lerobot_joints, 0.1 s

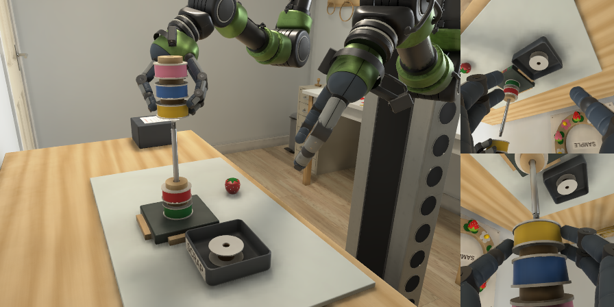R joints -29 19 95 -13 -59 -111, 630 125 246, 26 62 -74, -92 40 0, 50, tips 0 -34 145, 12 34 147, -12 34 147. L joints 25 -3 124 3 -74 -146, 502 351 216, 33 -29 -90, 65 76 0, 76, tips 0 47 145, 12 -46 147, -12 -46 147. Torso joints 752. Base. Camera 808 758 388, -39 -85 -34, -91 42 0
{"right_j1.pos": -28.9, "right_j2.pos": 18.5, "right_j3.pos": 95.0, "right_j4.pos": -12.8, "right_j5.pos": -59.4, "right_j6.pos": -110.8, "right_grip.pos": 40, "right_thumb_x.pos": 0.0, "right_thumb_y.pos": -33.7, "right_thumb_z.pos": 145.1, "right_index_x.pos": 11.5, "right_index_y.pos": 33.9, "right_index_z.pos": 146.5, "right_middle_x.pos": -11.5, "right_middle_y.pos": 33.6, "right_middle_z.pos": 146.5, "left_j1.pos": 25.0, "left_j2.pos": -3.4, "left_j3.pos": 123.8, "left_j4.pos": 2.6, "left_j5.pos": -73.9, "left_j6.pos": -146.0, "left_grip.pos": 60, "left_thumb_x.pos": 0.0, "left_thumb_y.pos": 47.0, "left_thumb_z.pos": 145.1, "left_index_x.pos": 11.5, "left_index_y.pos": -45.9, "left_index_z.pos": 146.7, "left_middle_x.pos": -11.5, "left_middle_y.pos": -45.5, "left_middle_z.pos": 146.9, "t1.pos": 751.7, "forward.pos": 0.0, "left.pos": 0.0, "turn_left.pos": 0.0}

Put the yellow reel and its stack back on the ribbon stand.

{"right_j1.pos": -29.2, "right_j2.pos": 18.0, "right_j3.pos": 93.5, "right_j4.pos": -13.5, "right_j5.pos": -57.9, "right_j6.pos": -110.2, "right_grip.pos": 28, "right_thumb_x.pos": 0.0, "right_thumb_y.pos": -21.2, "right_thumb_z.pos": 142.9, "right_index_x.pos": 11.5, "right_index_y.pos": 22.2, "right_index_z.pos": 144.5, "right_middle_x.pos": -11.5, "right_middle_y.pos": 21.9, "right_middle_z.pos": 144.5, "left_j1.pos": 25.1, "left_j2.pos": -3.4, "left_j3.pos": 123.8, "left_j4.pos": 2.6, "left_j5.pos": -73.9, "left_j6.pos": -146.0, "left_grip.pos": 60, "left_thumb_x.pos": 0.0, "left_thumb_y.pos": 47.2, "left_thumb_z.pos": 145.1, "left_index_x.pos": 11.5, "left_index_y.pos": -46.3, "left_index_z.pos": 146.6, "left_middle_x.pos": -11.5, "left_middle_y.pos": -45.9, "left_middle_z.pos": 146.9, "t1.pos": 751.8, "forward.pos": 0.1, "left.pos": -0.1, "turn_left.pos": 0.0}
